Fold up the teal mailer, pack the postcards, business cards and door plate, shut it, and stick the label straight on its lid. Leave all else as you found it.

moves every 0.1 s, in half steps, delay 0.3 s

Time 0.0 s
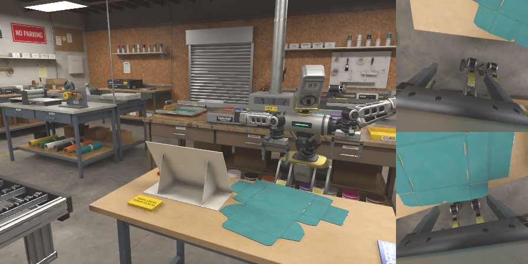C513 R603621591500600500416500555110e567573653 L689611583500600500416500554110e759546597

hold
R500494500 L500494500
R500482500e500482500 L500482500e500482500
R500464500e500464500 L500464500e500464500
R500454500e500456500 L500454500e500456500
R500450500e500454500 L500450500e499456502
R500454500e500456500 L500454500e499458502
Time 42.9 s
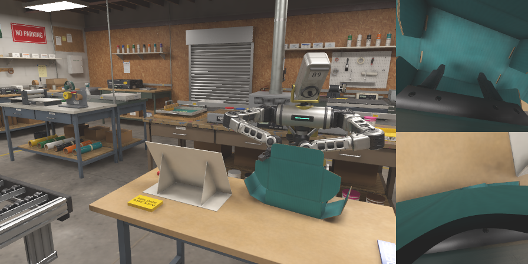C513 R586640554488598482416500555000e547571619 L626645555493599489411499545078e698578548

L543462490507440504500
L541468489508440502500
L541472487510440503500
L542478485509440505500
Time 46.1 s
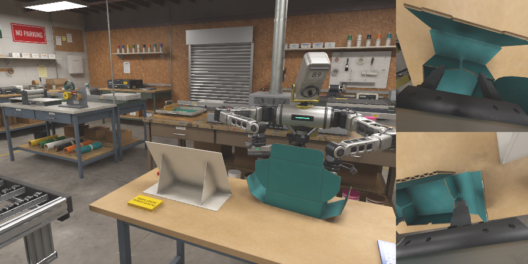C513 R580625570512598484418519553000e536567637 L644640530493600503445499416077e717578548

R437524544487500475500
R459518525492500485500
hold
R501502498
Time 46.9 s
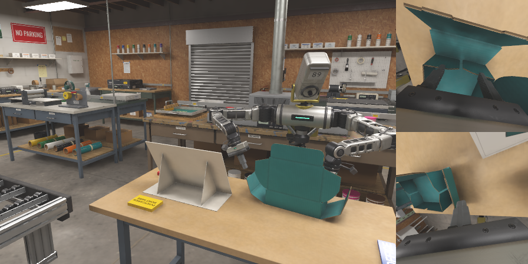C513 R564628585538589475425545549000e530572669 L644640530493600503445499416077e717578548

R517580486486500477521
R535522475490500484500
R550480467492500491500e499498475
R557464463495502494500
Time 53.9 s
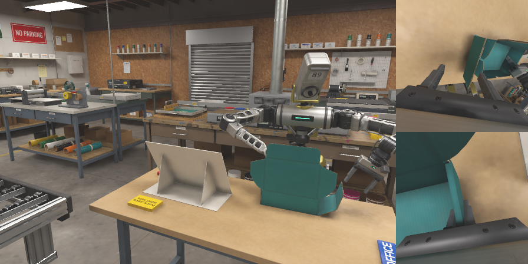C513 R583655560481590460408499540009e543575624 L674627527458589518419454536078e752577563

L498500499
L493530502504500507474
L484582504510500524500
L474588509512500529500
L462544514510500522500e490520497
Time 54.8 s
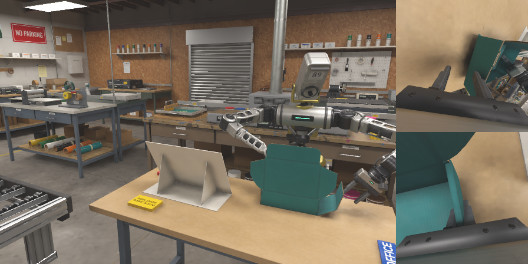C513 R583655560481590459408499540009e543575624 L668641529444579525428438532052e751583564

L428492524492494500500
L426504524490492497500
L431516521485490494500
L437526517478488489500
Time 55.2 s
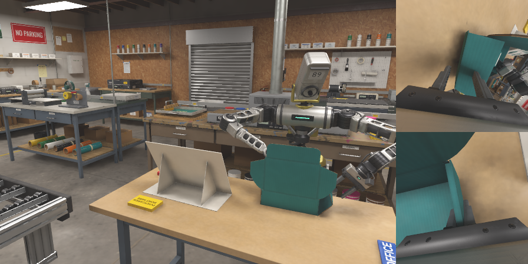C513 R583655560482590459408499540009e544575624 L655636535440576524430435531052e747584561

L447530509470488481500
L465528498459486471500
L478524489450486464500e434480470
L483526487449488462500e419490472
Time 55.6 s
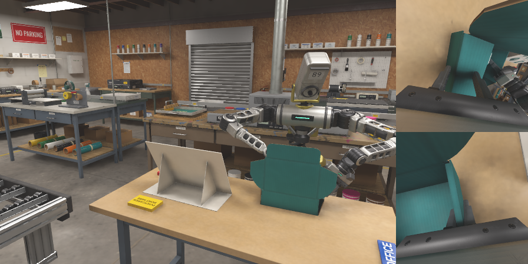C513 R583655560481589459408499540009e544575624 L640639540442581510425443533052e739584557

L486524485454492465500
R496522499 L489524488466496475500
L492520491479498485500
hold
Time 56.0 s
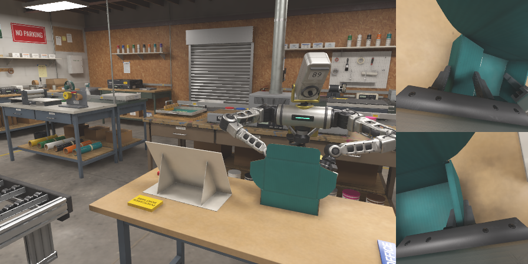C513 R583655560481590460409499541009e544575624 L635643539466591475411477539053e725581550

hold
L499506498502502501500
hold
hold
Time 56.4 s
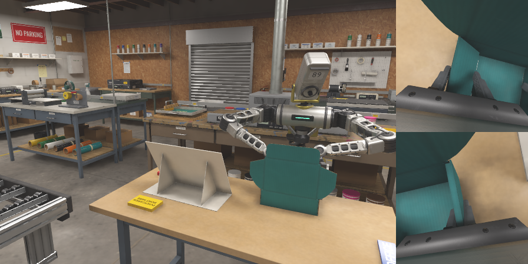C513 R583655560481590460409499541009e544575624 L634646538479588458408497540053e715582549

L503508497501500498490
L511512493501500496490
L512518493501500498490
L514522494501500498490
L514520494501500496461
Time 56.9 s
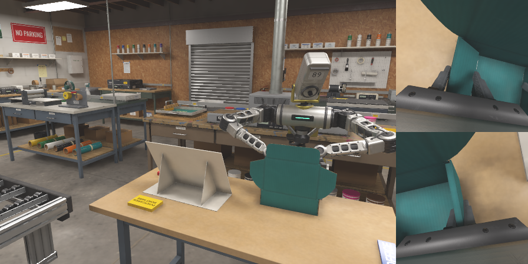C513 R583655560481589460409499541009e544575624 L634646537479588457408498540049e715582549

L512518493
L503518497
L501520498
hold
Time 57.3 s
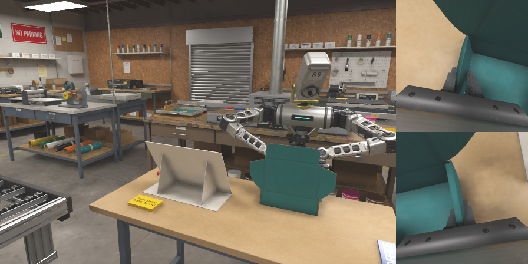C513 R583655560481589460409499541009e544575624 L638648536481588457408499540018e717583549

L501518498
hold
hold
L498528499501498496506
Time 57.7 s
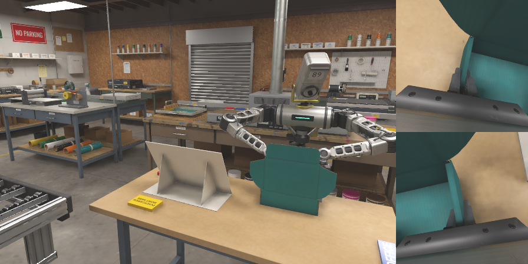C513 R583655560481589460409499541009e544575624 L639649535480588457409499541009e719583549

L500538500500498494500
L501548498
L500548500503498497506
L500548500
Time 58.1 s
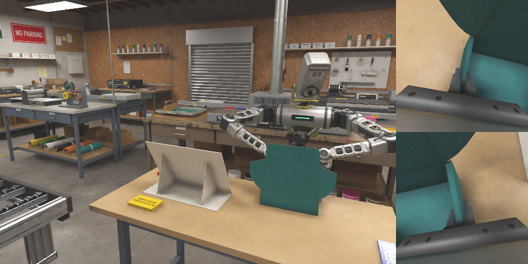C513 R583655560481589460409499541009e544575624 L639649535480588457409500541009e719583549

L500540500
L500540500
L500542500
L499540498
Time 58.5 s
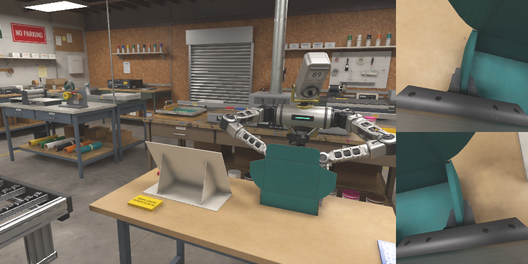C513 R583655560481589460409499541009e544575624 L639654535481588457409501541010e718585550

L499538498496500499500
hold
hold
R502492507497498503540 L501510502498500499531
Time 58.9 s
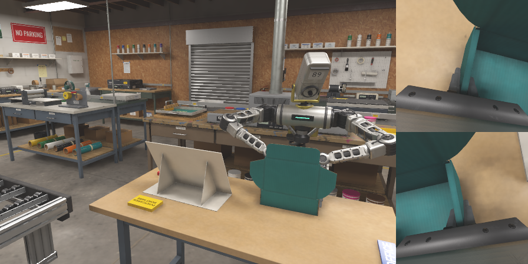C513 R583655560481589460409499541009e544575624 L639655535482589458408501540010e717586550

R506462516498498501540 L503480509
R512428524499498498540 L509446517498498499500
R514412538503500497540 L517418528502498499500
R507414546506506495540 L521410533507500498500
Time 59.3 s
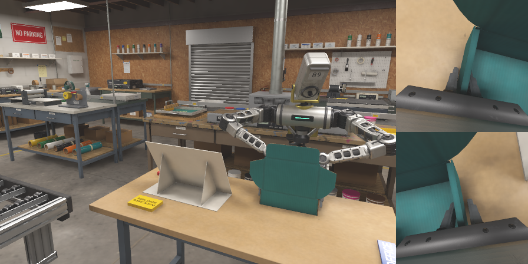C513 R583654561481590460409499540042e543575624 L639655536482590460409501541034e717586550

R497422553506514493525 L526408537509500497500
R480434561505528491500e478462552 L532406533509500497500
R461448568501540490500e473470569 L538404528
R442462568497550489500 L544404521503500497500
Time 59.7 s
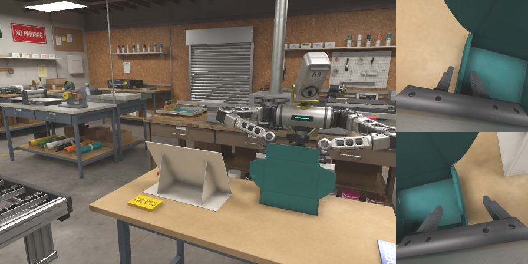C513 R585635570483591463410501543108e539566631 L643637543483591462409500540041e721578549

R426472566495558488500 L547404516
R415478560495560490500 L548404514502500499500
R411480555497560491500 L548404514e545452524
R408484550497560491500 L550404515
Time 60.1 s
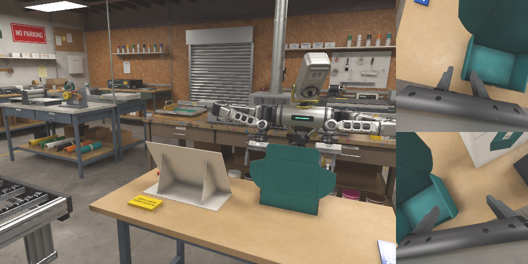C513 R575625584480593468428508569110e533560646 L651616548485592465408500540041e729568551

R405486545495560490500 L550404515
R403486540495560490500 L550404515501502498500
R399486537497558489500 L544410513
R398484534497558491500 L527446508
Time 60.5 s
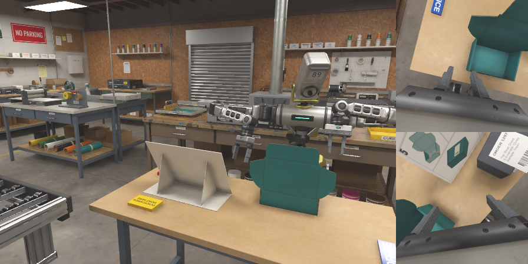C513 R555620596474593476468516593110e530563668 L662594552485593466408500540041e739558556

R400484533495558490500 L510482503
R401482531495558490500
R399478530497558491500
R401474531497558491500
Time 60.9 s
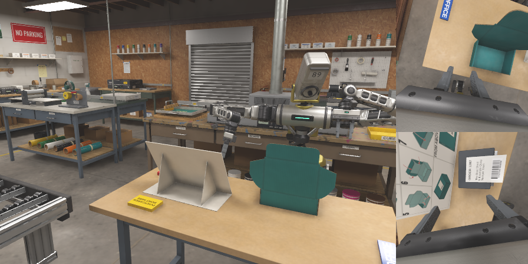C513 R532617604473595484514520597110e531566682 L669579554485593466409500541041e745552560

R403472532497556491500
R407466531495556490500
R409462531495556490500
R411458534497556491500e498482479
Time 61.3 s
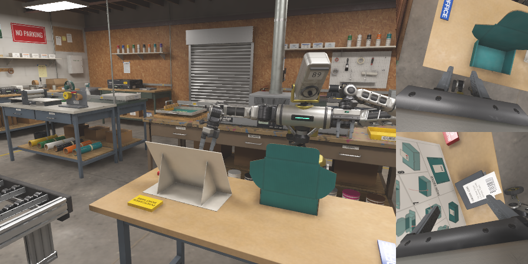C513 R510611611476597493556520580110e532567686 L669579554485593466409500541041e745552560

R417458532498550493500e496474472
R451472519499530498500e497488482
R484490506500510500500e498498491
hold
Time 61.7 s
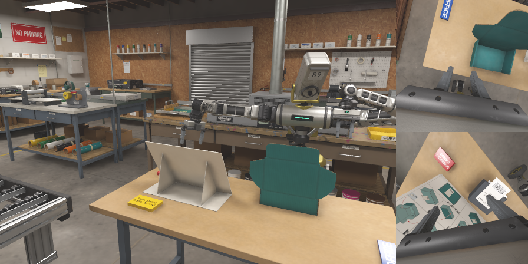C513 R490603619483599498586516549110e532565683 L669579554485593466409500541041e745552560

hold
hold
hold
hold
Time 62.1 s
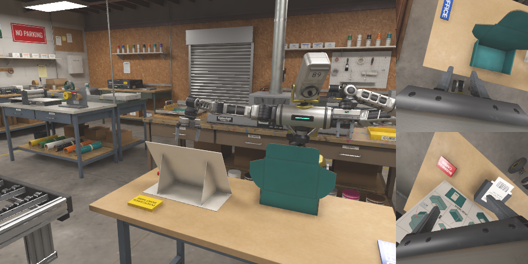C513 R486600620484599499590515541110e531563681 L669579554485593466409500541041e745552560

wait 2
B500500498
B500500493
B500500486
L500498500 B500500478
R499502502 L498498499 B500500470
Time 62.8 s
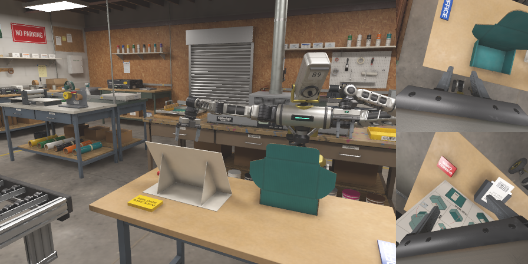C513 R486600620484599499590515541110e531563681 L669579554485593466409500541041e744552560

L498500499 B500500463
B500500456
R499500502 B500500450
B500500444
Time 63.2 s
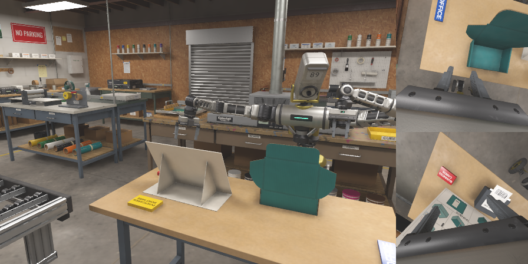C513 R484600632484599501592515535110e533563689 L663579554483593467412500547041e738552555

B500500439
B500500434
R499500502500502500500 B500500430
L498500501 B500500426
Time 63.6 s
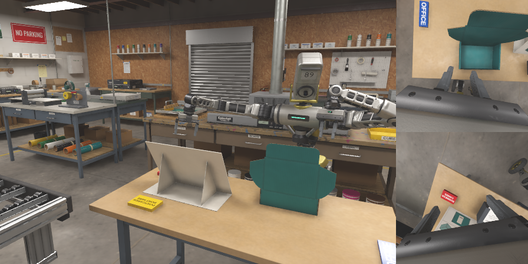C513 R483600659484599503597515521110e540563708 L647579554478593470420500560041e722552544

B500500423
L500500500 B500500421
B500500419
B500500418
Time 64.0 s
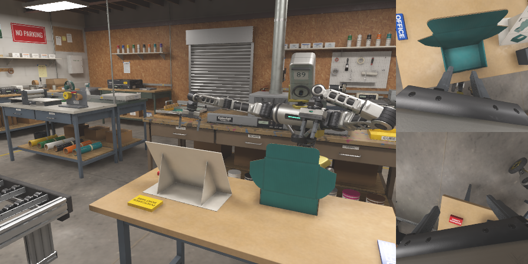C513 R487600697485599506599515498110e554563733 L625579560472593475435500576041e696552534

B500500419
B500500420
B500500420
B500500422
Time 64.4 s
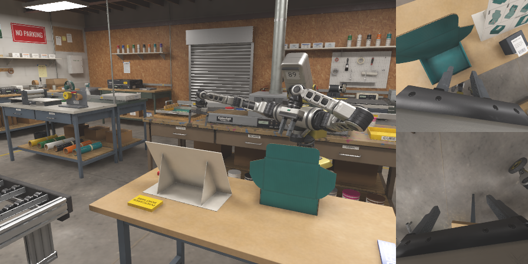C513 R503600739487599510595515474110e576563757 L602579571467593483455500590041e665552529

B500500425
B500500429
B500500433
R501500498 B500500438
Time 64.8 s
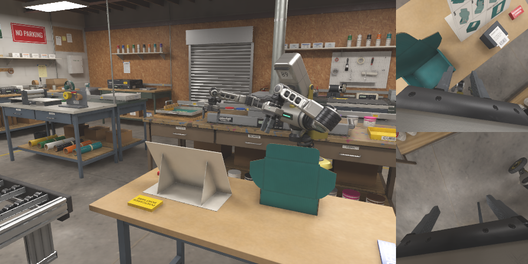C513 R528600775490599513586515451110e604563774 L583579588464593492479500598041e633552531

B500500443
B500500448
B500500455
R498500499 B500500462
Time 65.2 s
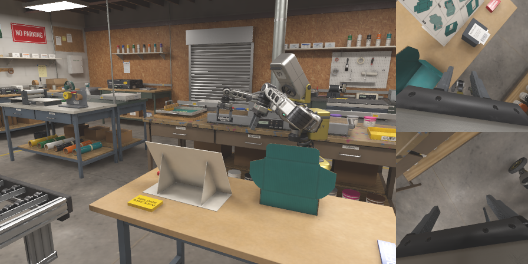C513 R556600799493599515574515435110e630563783 L571579605463593499500500600041e608552540

L501500498 B500500468
B500500475
B500500483
R498500499500498500500 L501500498 B500500491
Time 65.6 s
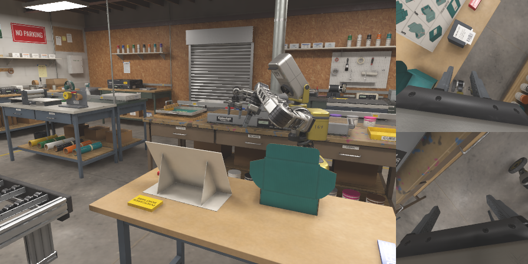C513 R577600813495599516564515425110e648563786 L565579619463593505514500599041e592552548

B503500494
B515500485
B531499470
L493502504 B543498457
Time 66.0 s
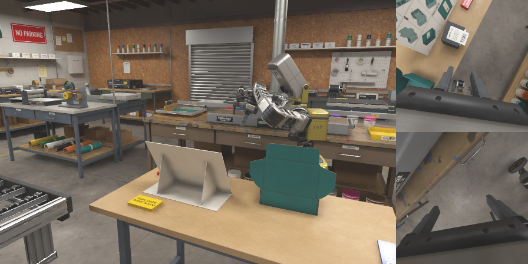C513 R586601817496599516560515421110e655563787 L563579624463593507519500598041e586552552

R497504503 L494502505 B548498452
B544498455
B532499467
B516500483
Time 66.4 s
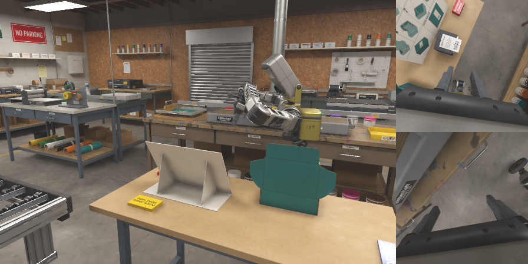C513 R588600825497599516554515417110e655563790 L549579634464593510528500596041e567552561

R501496496 L506498495
R501496496 B499500500
B500500499
B503500497
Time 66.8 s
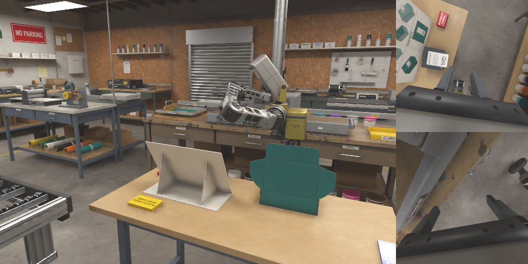C513 R592601836499599516545515412110e654563793 L533579650466593513537500593041e543552575

B505500496
B506500494
B506500493
B507500493
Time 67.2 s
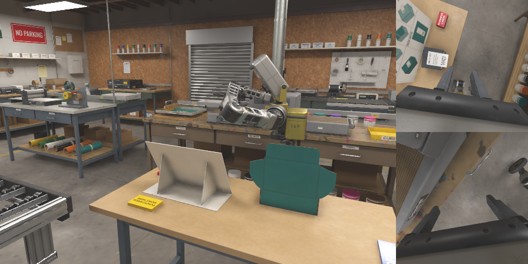C513 R592600836499599516544515412110e654563793 L533579650465593514538500593041e542552575

B508500493
B509500492
B509500491
B509500490
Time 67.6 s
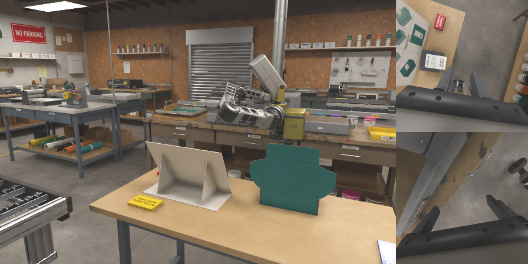C513 R593600837499599516543515411110e654563794 L530579653466593514539500592041e538552578

B510500490
B510499490
B510499489
B510500489
